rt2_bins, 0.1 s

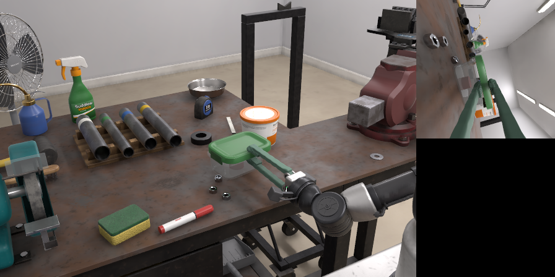R 632 -72 71, 99 13 11, -11 -2 99, 14. Camera -186 434 593, 81 -38 -44, -44 -90 -4

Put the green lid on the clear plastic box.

0 128 128 125 128 128 128 228
